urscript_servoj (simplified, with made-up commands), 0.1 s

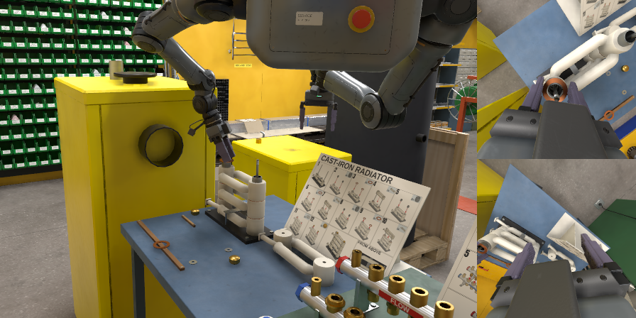R joints 30 -12 -28 79 11 -111 19, 535 6 347, 0 0 -100, 0 -100 0, 94. L joints 71 52 -104 76 -49 19 23, 492 309 228, -2 -43 -90, -100 6 0, 50. Torso joints 681. Base. Camera -940 15 608, 95 17 -26, 18 -98 3
right: servoj([0.5299, -0.2162, -0.4822, 1.3734, 0.1943, -1.9441, 0.3394])
right: rq_move(0)
left: servoj([1.2432, 0.9007, -1.8231, 1.3280, -0.8589, 0.3329, 0.3979])
left: rq_move(120)
set_torso([0.681])
set_base([0.000, 0.000, 0.0000])

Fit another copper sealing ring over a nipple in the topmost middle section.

left: servoj([1.2370, 0.8931, -1.8251, 1.3213, -0.8548, 0.3238, 0.3977])
left: rq_move(128)
set_base([0.000, 0.000, -0.0002])
